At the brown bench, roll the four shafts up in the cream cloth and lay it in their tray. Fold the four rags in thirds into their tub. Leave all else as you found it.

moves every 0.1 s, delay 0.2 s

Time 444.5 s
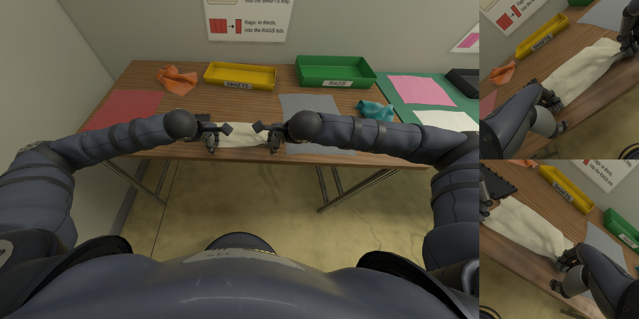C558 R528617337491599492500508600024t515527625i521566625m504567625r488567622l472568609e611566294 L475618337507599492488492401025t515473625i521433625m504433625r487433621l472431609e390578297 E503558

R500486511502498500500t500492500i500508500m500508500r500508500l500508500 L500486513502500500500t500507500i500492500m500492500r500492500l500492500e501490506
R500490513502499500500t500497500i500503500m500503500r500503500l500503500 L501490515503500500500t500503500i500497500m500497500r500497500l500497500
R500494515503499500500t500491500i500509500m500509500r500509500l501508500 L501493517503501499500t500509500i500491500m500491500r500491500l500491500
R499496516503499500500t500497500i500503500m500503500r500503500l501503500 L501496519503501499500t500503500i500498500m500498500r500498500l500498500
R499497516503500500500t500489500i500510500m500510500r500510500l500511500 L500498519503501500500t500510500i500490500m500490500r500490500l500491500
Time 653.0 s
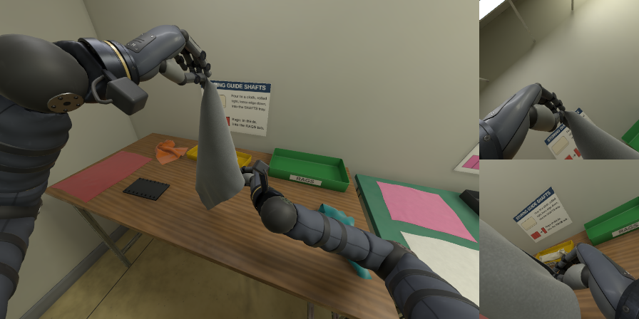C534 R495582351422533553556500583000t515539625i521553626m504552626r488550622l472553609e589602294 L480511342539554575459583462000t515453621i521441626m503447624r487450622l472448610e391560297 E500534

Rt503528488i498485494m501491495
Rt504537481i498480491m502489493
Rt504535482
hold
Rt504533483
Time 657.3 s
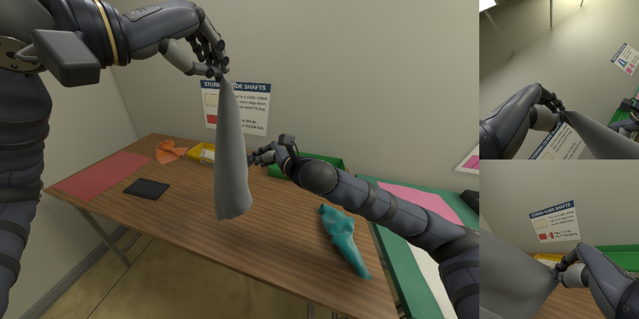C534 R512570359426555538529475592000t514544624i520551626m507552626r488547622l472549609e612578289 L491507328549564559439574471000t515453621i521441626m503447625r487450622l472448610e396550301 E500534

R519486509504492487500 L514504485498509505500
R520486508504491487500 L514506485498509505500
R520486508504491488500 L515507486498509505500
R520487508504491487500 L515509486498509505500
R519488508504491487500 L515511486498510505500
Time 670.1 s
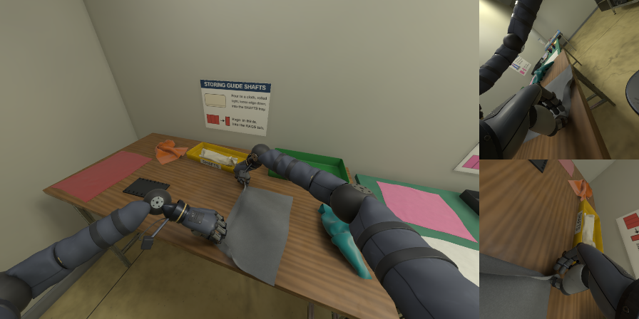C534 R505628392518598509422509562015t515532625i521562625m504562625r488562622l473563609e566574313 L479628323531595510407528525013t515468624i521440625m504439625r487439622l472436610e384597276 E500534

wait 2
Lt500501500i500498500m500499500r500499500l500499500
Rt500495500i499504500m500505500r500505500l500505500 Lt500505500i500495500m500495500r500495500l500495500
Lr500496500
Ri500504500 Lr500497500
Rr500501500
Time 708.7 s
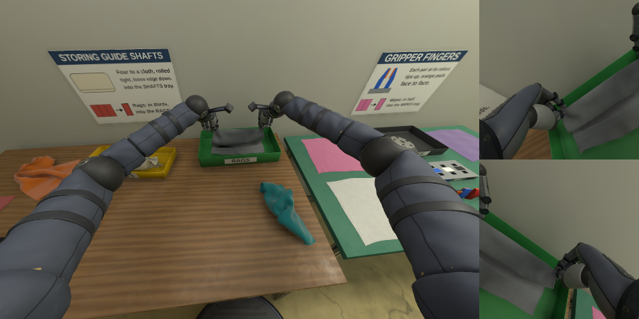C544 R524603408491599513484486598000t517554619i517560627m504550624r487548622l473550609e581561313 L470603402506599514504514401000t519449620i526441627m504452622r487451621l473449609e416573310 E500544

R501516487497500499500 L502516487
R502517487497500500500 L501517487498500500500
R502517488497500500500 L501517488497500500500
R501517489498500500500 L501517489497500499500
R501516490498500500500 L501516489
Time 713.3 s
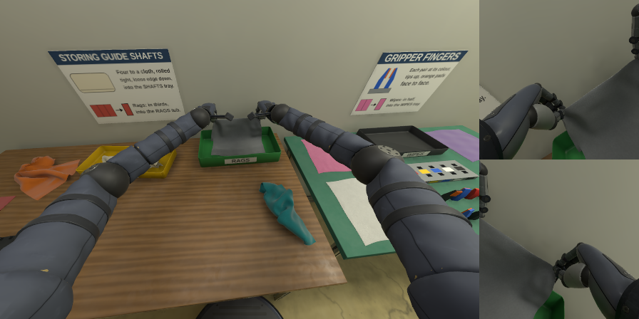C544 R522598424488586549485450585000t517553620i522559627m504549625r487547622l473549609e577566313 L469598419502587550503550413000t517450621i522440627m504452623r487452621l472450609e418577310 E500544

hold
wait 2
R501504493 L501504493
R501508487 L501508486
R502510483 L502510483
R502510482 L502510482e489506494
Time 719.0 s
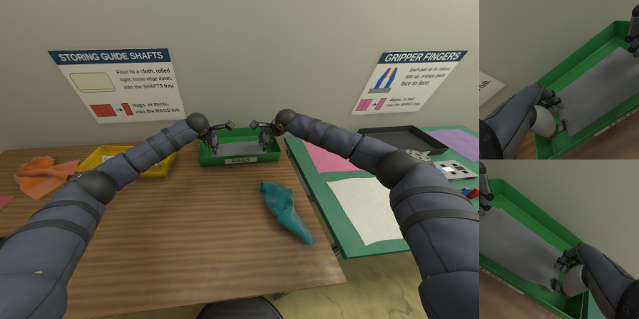C544 R526615392493600498484501599021t515529624i521565625m504565625r487566622l472568609e588565309 L472615386507600499504499400022t515472624i521435625m504435625r487434622l472432609e411579307 E500544

R500473497501500500500m500502500e504484500 L501473497502500500500m500498500
R500473497502500500500t500498500i500502500m500503500r500503500l500503500 L500473497t500503500i500497500m500497500r500498500l500498500
R500474497t500498500 L500474497501500501500i500498500
R501476497501500500500i500501500 L500476498501500501500
R501485498 L501484499501500500500
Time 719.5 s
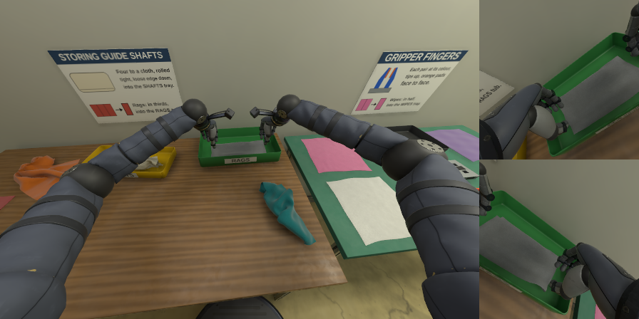C544 R526602390494600498484501599028t515525624i521569625m504569625r487569622l472571609e590558310 L472602385507600499504499400029t515475624i521431625m504431625r487431622l472429609e411573308 E500544

R500495499
hold
R499500501
hold
L500500499
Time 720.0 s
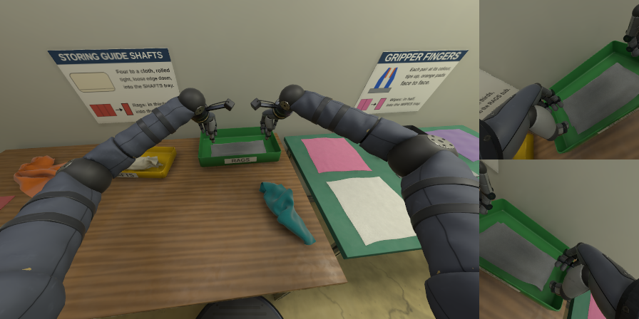C544 R526597390494600499484500599030t515524624i521569625m504569625r487570622l472572609e591556309 L472597384507600500504500400030t515476624i521431625m504431625r487430622l472429609e411572309 E500544

R500499500
R499499500
hold
hold
hold
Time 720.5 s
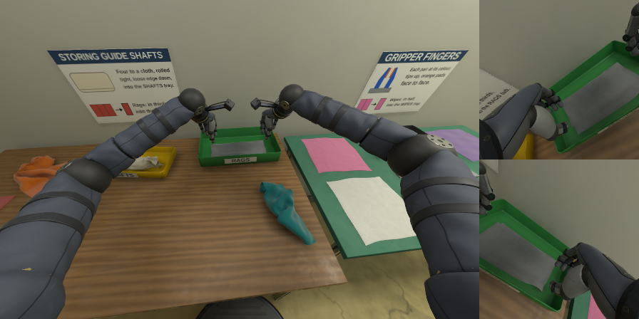C544 R526597390493600499484500599030t515524624i521569625m504569625r487570622l472572609e590556309 L472597384507600500504500400030t515476624i521431625m504431625r487430622l472429609e411572309 E500544

R500498485498500500500 L498499485498500500500e491498496
R499497471496500500500 L495497471496500500500e483498492
R498496464496500500500 L493496464496500499500
R498497464496500500500 L494496464495500499500
R498497465495500499500 L494498464495500500500
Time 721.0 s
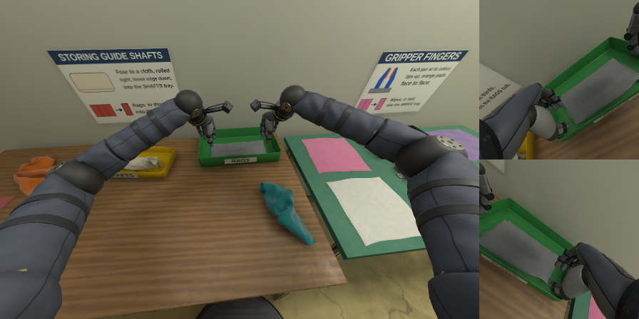C544 R525596380493600495484504599030t515524624i521569625m504570625r487570622l472572609e595556307 L470596375508600497504496400030t515476624i521431625m504431625r487430622l472429609e405572306 E500544

R498498466494500499500 L494497465495501500500
R498497466494500500500 L494497465494501499500
R498497467495499500500e509494495 L494497467495500499500
R498498479 L497498479497500500500
hold
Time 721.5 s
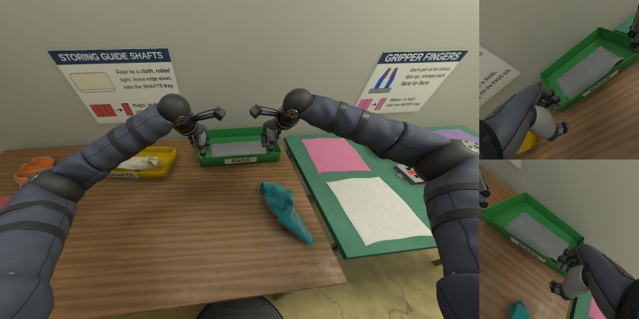C544 R524595362494599487484512598030t515524624i521569625m504570625r487570622l472572609e601554303 L467595356509599488504488401030t515476624i521431625m504431625r487430622l472429609e397573301 E500544

L500500500
hold
hold
R500499499
hold
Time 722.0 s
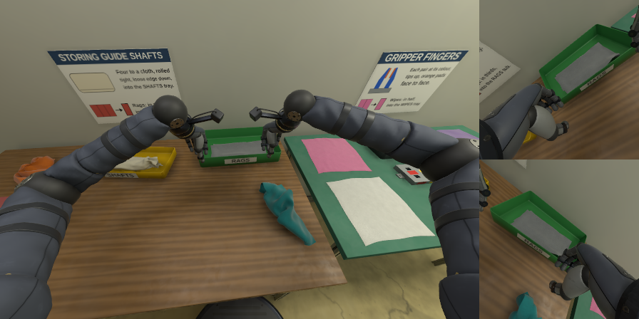C544 R524595360494599485483513598030t515524624i521569625m504570625r487570622l472572609e602554303 L467595354508599487504487401030t515476624i521431625m504431625r487430622l472429609e397573300 E500544

R500500499
L500500500
hold
hold
R505503497495505500500
R510507493490510501500t500501500
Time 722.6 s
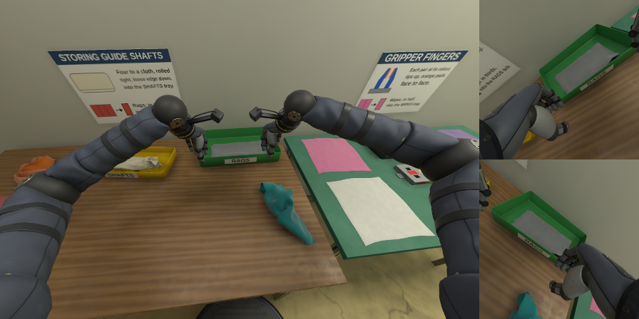C544 R524595359494599486483513598030t515524624i521569625m504570625r487570622l472572609e602554303 L467595354508599487504487401030t515476624i521431625m504431625r487430622l472429609e397573300 E500544

R512509491488512502500t500500501
R513510492489512502500
R512510492489512502500
R512510491488512502500t500501500i500499500m500499500r501499500l501499500
R512509491488512502500
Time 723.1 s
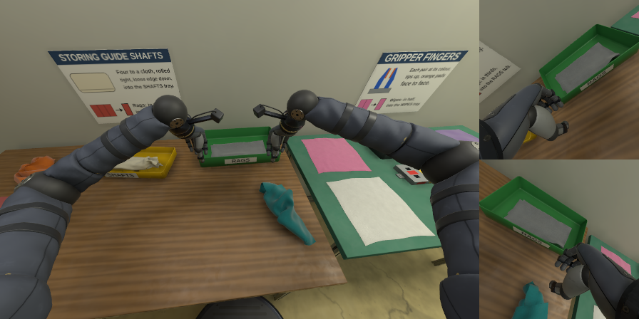C544 R528598356489595472498528596030t515524625i521569625m504570625r487570622l472572609e603555302 L467595354508599487504487401030t515476624i521431625m504431625r487430622l472429609e397573300 E500544

R513509491488512502500
R512510491489512502500
R512510491489512502500
R513510491488512502500
R513510491488512502500
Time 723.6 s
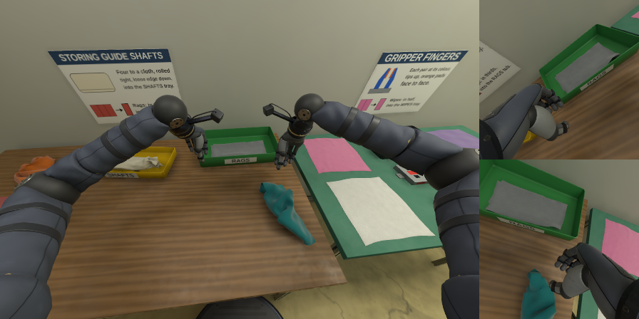C544 R535604350475586455519550585029t515525625i521568625m504569625r488569622l473571609e606558300 L467595354508599487504487401030t515476624i521431625m504431625r487430622l472429609e396573300 E500544

R512510491489511501500
R511508492490511501500
R507505495493507501500
R503502498
hold
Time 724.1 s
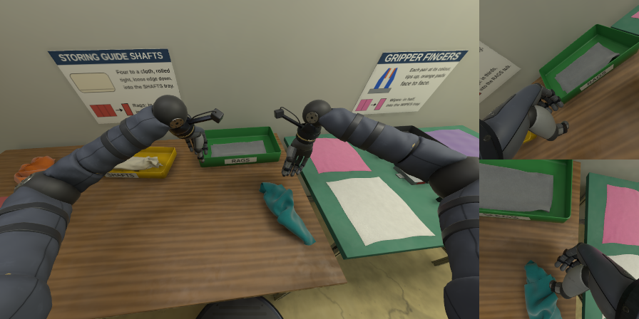C544 R541608345462575445534566567029t515525625i521568625m504569625r488569622l473571609e609561297 L467595354508599487504487401030t515476624i521431625m504431625r487430622l472429609e397573300 E500544

hold
hold
hold
R500500501
hold
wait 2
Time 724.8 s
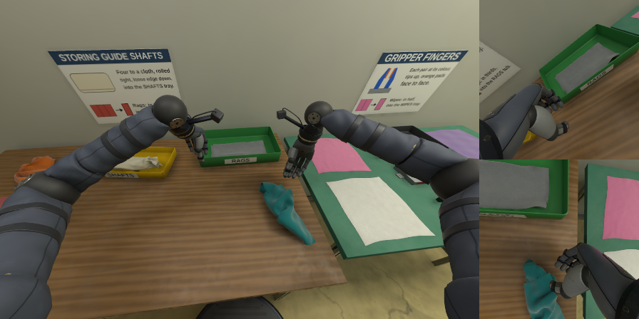C544 R541608345462574445534567566029t515525625i521568625m504569625r488569622l473571609e609561297 L467595354508599487504487401030t515476624i521431625m504431625r487430622l472429609e397573300 E500544

R498505497
R496509494
R495511492
R495511493
R496511493e501501499
R496511493
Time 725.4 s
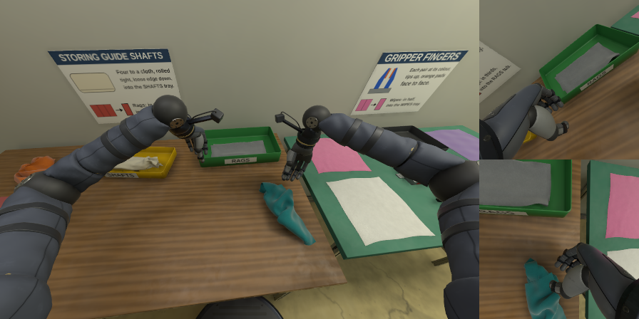C544 R540612343462574445534567566029t515525625i521568625m504569625r488569622l473571609e609563297 L467595354508599487504487401030t515476624i521431625m504431625r487430622l472429609e397573300 E500544

R496510493
R496510493
R497506496
R499503498
hold
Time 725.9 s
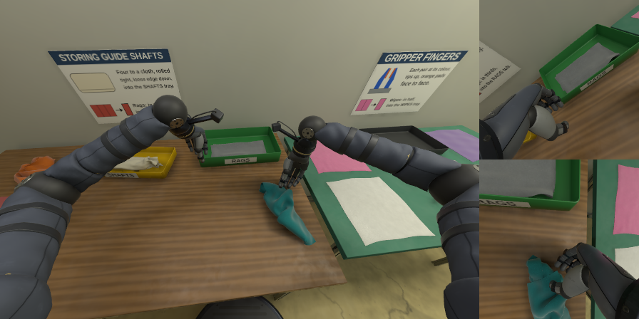C544 R537618339462574445534567566029t515525625i521568625m504569625r488569622l473571609e609565296 L467595354508599487504487401030t515476624i521431625m504431625r487430622l472429609e397573300 E500544

hold
Rt500506499i500496500m500496500r500495500l500496500
Rt500507499i500495500m500495500r500494500l500495500
Rt500506500i500495500m500495500r500494500
Rt500501500i500499500m500499500l500496500
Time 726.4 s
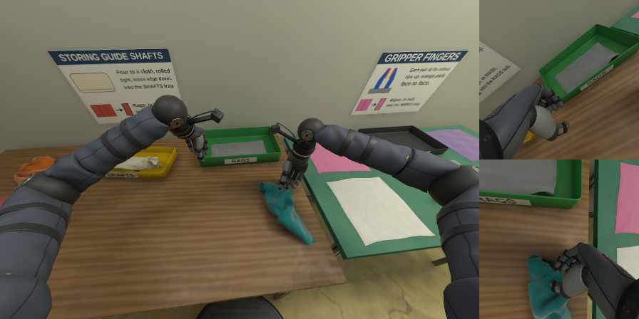C544 R537618339462574445534567566021t515529624i521565625m504565625r488565622l473568609e609565296 L467595354508599487504487401030t515476624i521431625m504431625r487430622l472429609e397573300 E500544

Rt501505498i500497499m500499499
Rt500502500i500499500m500499500
Rt500506498i500496499m500498499
Rt501510497i500495498m500497499r500496500l500496500
Rt500500501i500498501m500498501l500497500
Rt499498502i500499501m500497501r500494500l500495500
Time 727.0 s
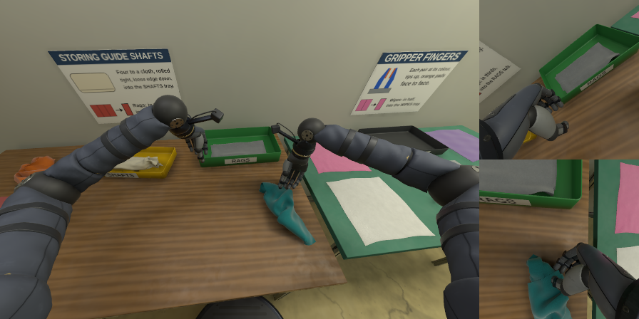C544 R537618339462574445534567566008t516538622i521559624m504562624r488561622l473563609e609565296 L467595354508599487504487401030t515476624i521431625m504431625r487430622l472429609e397573300 E500544

Rt499497502i500499501m500497501r500494499l500495500
Rt500502501i500495500m500495500r500494499l500495500
Rt500504500m500495500r500495500l500495500
Rt500504500i500495500m500494500r500496500l500495500
Rt500505500i500495500m500494500r500496500l500495500
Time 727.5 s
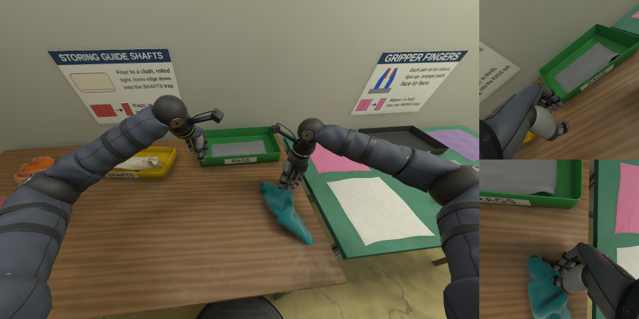C544 R537618339462574445534567566003t515538625i521555626m504556626r488552621l472555609e609565296 L467595354508599487504487401030t515476624i521431625m504431625r487430622l472429609e397573300 E500544

Rt500505500i500495500m500494500r500496500l500495500
R500497500501500500500t500506500i500494499m500494500
R499489499503499499500t500507499i500493498
R498482499504498498500t500508497i499494498m501497498
R497479499505498497500t501514495i499491497m501495497
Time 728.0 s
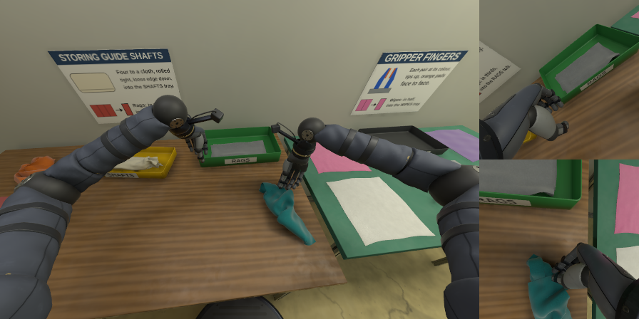C544 R537616339463575446534565568000t515539626i522552626m503550627r488547622l472549609e610564296 L467595354508599487504487401030t515476624i521431625m504431625r487430622l472429609e396573300 E500544

R497479500505498498500t502520493i498489496m501494496
R497480499505497498500
R498483499504498498500
R499491499
hold
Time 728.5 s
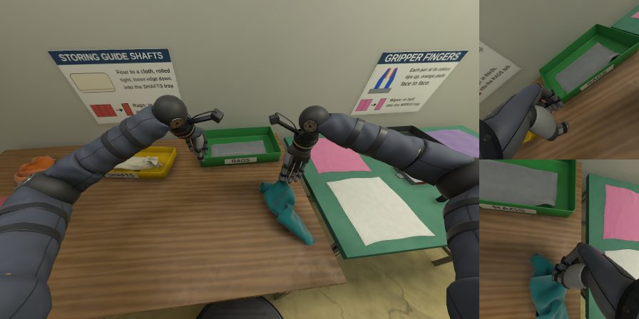C544 R536606339468581452534558575000t515540625i521550626m504550626r488547622l472549609e610559297 L467595354508599487504487401030t515476624i521431625m504431625r487430622l472429609e397573300 E500544

hold
hold
R494484499505497498500 L490494495501498495500l500499500
R488468497509494496500 L480488490502496490500t500501500i500499500r500499500
R485460496511493496500 L474486488503496488500
R485461496511494496500e492477506 L474486488503496488500m500499500l500499500
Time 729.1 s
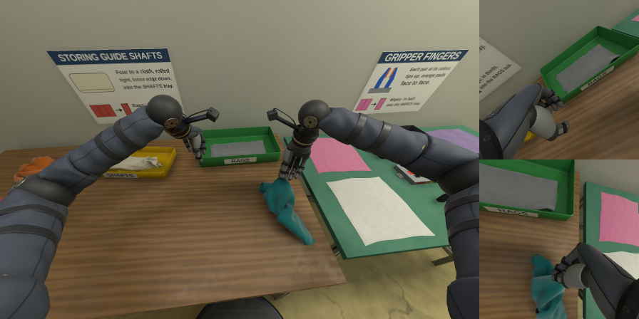C544 R534599338472585456532551580000t514540625i521550626m504550626r488547622l472549609e608556298 L463593352516598489506488401030t515476624i521431625m504431625r487430622l472428609e391573296 E500544

R487462497511494496500e491475506 L477487489503496488500e471497470
R488462497511494496500 L480487490503496488500
R488463497512494497500 L482486491503497487500
R488463497512494497500 L484485491503499486500r500499500
R488464497512494497500 L487485491504500486500
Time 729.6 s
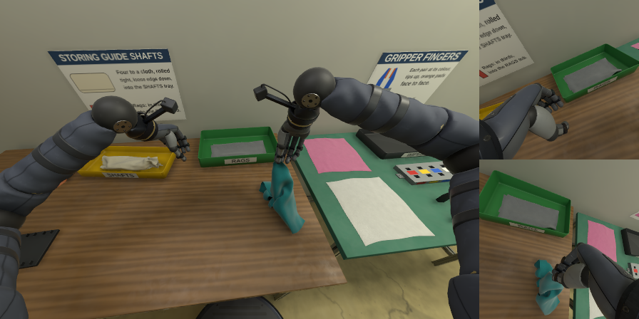C544 R527579338483595473525531592000t514540625i521550626m504550626r488547622l472549609e604544301 L452585347538592496510492401032t515476624i521430625m504430625r487429622l472427609e377573280 E500544

R489464498513495498500 L489485491504499487500
R489465498513495498500 L490485491503499487500
R489465498513494498500 L490485492503500486500t500501500i500499500m500499500l500499500
R489465498513494498500e493478498 L490485492504500486500
R489465498513495498500 L489485491504499486500
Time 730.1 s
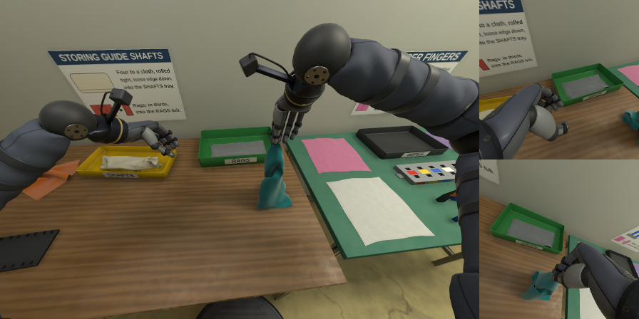C544 R521560337489599494516507598000t514540625i521550625m504550626r488547622l472549609e599534302 L447577342560580503509496401032t515477624i521430625m504429625r487429622l472427609e367570264 E500544

R490466498513495498500 L491486491504499486500
R490467498513494498500 L493487492503500486500
R492467499512495499500 L497489494502500486500
R493468500511495500500 L499490495502500487500
R494470500510495500500 L502491495501500487500
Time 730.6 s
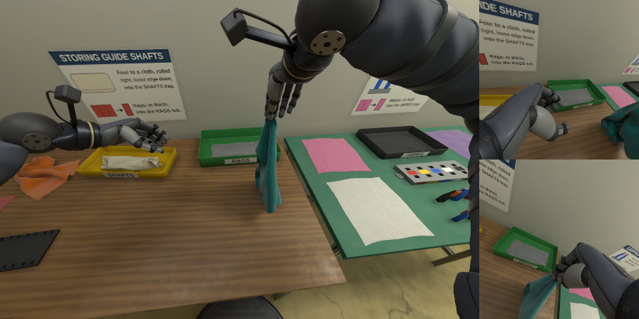C544 R516542337492598517506483598000t514540625i521549625m504550626r488547622l472549609e596524301 L444569338578562508510500400033t515477624i521429625m504429625r487428622l472426609e362562248 E500544

R494470500510495500500 L504492496501500487500t500501500i500499500m500499500r500499500l500499500
R495470500510496500500e499487494 L504493496501500486500
R495471500510496501500e500488493 L504493496501500487500
R494470500511495501500 L504493495502500487500
R495470500511495500500 L505492495502500487500
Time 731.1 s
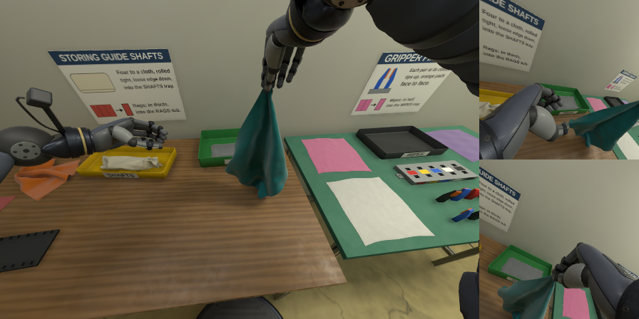C544 R513526338490593534498466594000t514540625i520549625m504550626r488547622l472549609e595518298 L446564336591541509510500400035t515478624i521428625m504428625r487428622l472426609e361555241 E500544

R495472500511495500500 L505493496501500487500
R496475500510496500500 L505494497501500487500
R496477500508497501500 L505496499501500491500
R497480500505499501500 L505496500500500496500
R498483500504500501500 L506497500500500498500
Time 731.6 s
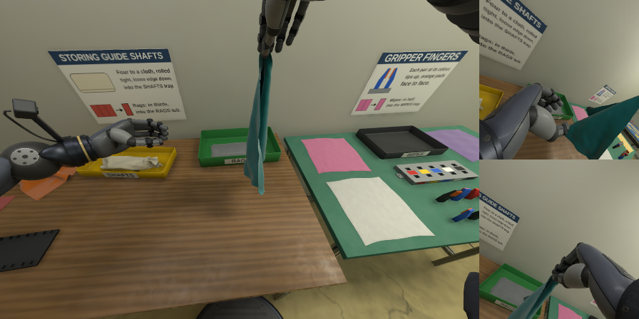C544 R510511339486586550491449586000t514540626i520549625m504550626r488547622l472549609e594514296 L449559334597520510510500401035t515478624i521428625m504428625r487428622l472426609e360552238 E500544

R499484499504500500500 L506498500
R499484499504500500500 L506498500500500498500
R499486499504500501500 L506498500
R500491499
R500497500501500500500 L501499500
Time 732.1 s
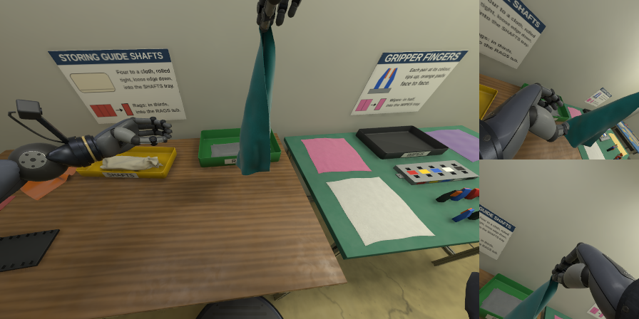C544 R509502339485582555492443582000t514540626i520549625m504550626r488547622l472549609e592511295 L452558334598517510510500401035t515478624i521428625m504428625r487428622l472426609e361555240 E500544

hold
R500500500
hold
hold
L500501500
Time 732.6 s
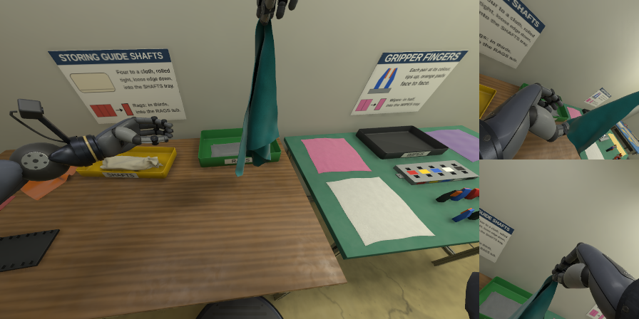C544 R509501339485581556492442581000t514540626i520549625m504550626r488547622l472549609e592511295 L452558334598517510510500401035t515478624i521428625m504428625r487428622l472426609e361555241 E500544

L501501501
hold
L500500500
hold
hold
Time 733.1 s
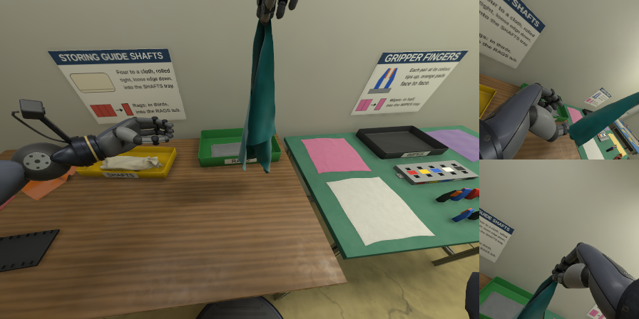C544 R509501339485581556492442581000t514540626i520549625m504550626r488547622l472549609e592511295 L452558335598517510510500401035t515478624i521428625m504428625r487428622l472426609e361556241 E500544

E500499
E500487
E500465
E500446
E500444
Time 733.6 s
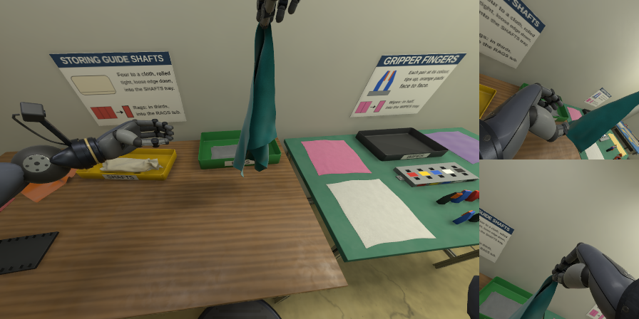C541 R509502338485581556492442581000t514540626i520549625m504550626r488547622l472549609e592512294 L452559334598517510510500401035t515478624i521428625m504428625r487428622l472426609e361557240 E500541

hold
hold
hold
hold
hold
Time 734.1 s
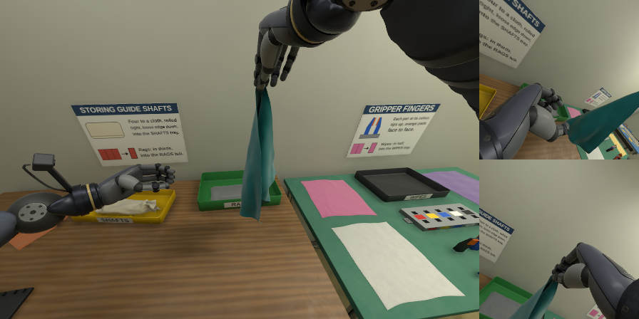C530 R510507336486581556492442581000t514540626i520549625m504550626r488547622l472549609e592516292 L452563333598517510510500400035t515478624i521428625m504428625r487428622l472426609e361561239 E500530

hold
hold
hold
hold
hold
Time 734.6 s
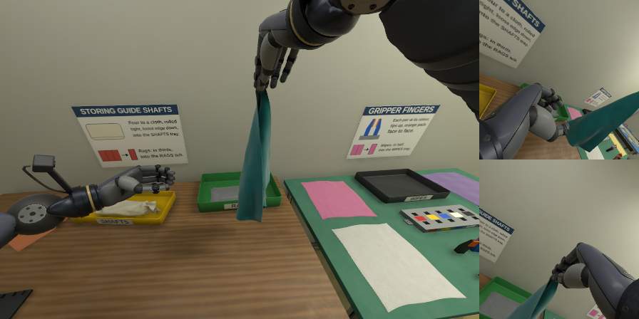C530 R510507336486581556492442581000t514540626i520549625m504550626r488547622l472549609e592516292 L452563333598517510510500400035t515478624i521428625m504428625r487428622l472426609e361561239 E500530

hold
hold
hold
hold
hold
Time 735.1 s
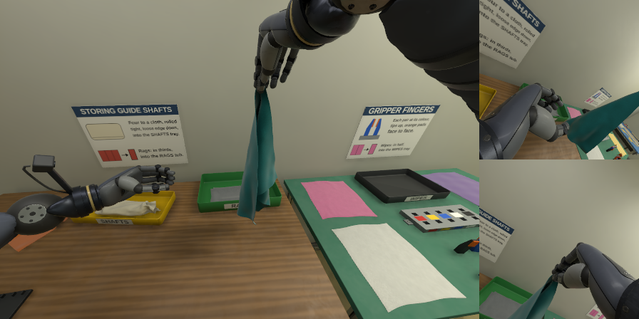C530 R510507336486581556492442581000t514540626i520549625m504550626r488547622l472549609e592516292 L452563333598517510510500400035t515478624i521428625m504428625r487428622l472426609e361561239 E500530

hold
hold
hold
hold
hold
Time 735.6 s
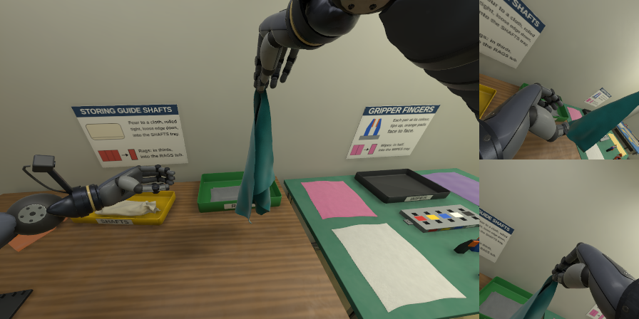C530 R510507336486581556492442581000t514540626i520549625m504550626r488547622l472549609e592516292 L452563333598517510510500400035t515478624i521428625m504428625r487428622l472426609e361561239 E500530

hold
hold
hold
hold
hold
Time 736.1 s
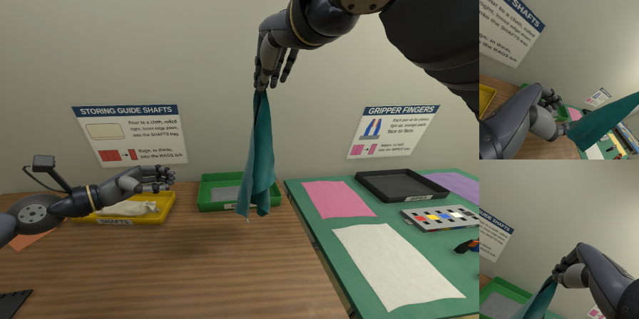C530 R510507336486581556492442581000t514540626i520549625m504550626r488547622l472549609e592516292 L452563333598517510510500400035t515478624i521428625m504428625r487428622l472426609e361561239 E500530

hold
hold
hold
hold
hold
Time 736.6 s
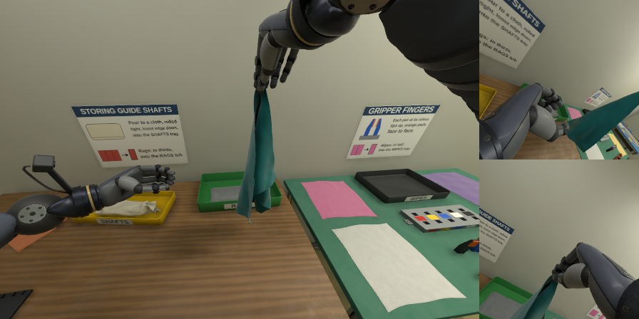C530 R510507336486581556492442581000t514540626i520549625m504550626r488547622l472549609e592516292 L452563333598517510510500400035t515478624i521428625m504428625r487428622l472426609e361561239 E500530

hold
hold
hold
hold
hold
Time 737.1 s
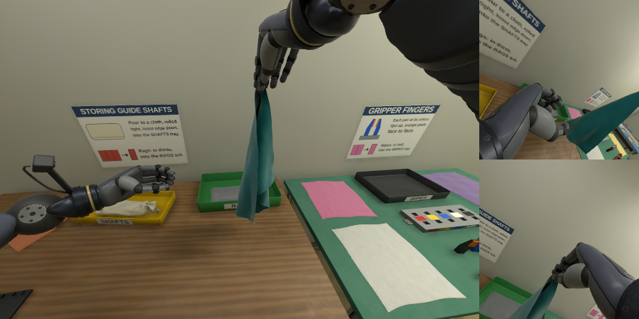C530 R510507336486581556492442581000t514540626i520549625m504550626r488547622l472549609e592516292 L452563333598517510510500400035t515478624i521428625m504428625r487428622l472426609e361561239 E500530

hold
hold
hold
hold
hold
